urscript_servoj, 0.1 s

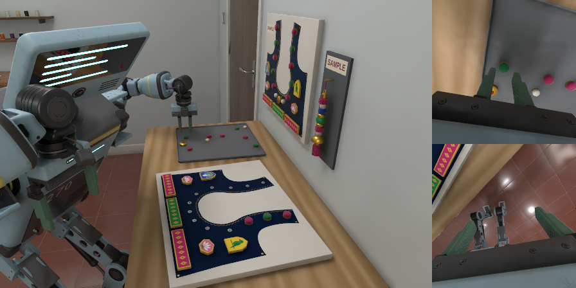R joints 151 51 -76 125 -55 107 -99, 357 -213 219, 0 0 -100, 0 -100 0, 110. L joints 124 127 -80 125 -84 97 -62, 213 573 52, 0 0 -100, 87 50 0, 32. Torso joints 275. Base. Camera 811 -576 590, -33 84 -43, 93 36 -1
servoj([2.6433, 0.8969, -1.3208, 2.1809, -0.9626, 1.8741, -1.7246]) # right
rq_move(0) # right
servoj([2.1572, 2.2181, -1.3928, 2.1848, -1.4659, 1.6852, -1.0777]) # left
rq_move(182) # left
set_torso([0.275])
set_base([0.000, 0.000, 0.0000])

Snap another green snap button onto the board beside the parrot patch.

servoj([2.1464, 2.2276, -1.4514, 2.1917, -1.4986, 1.6271, -1.0842]) # left
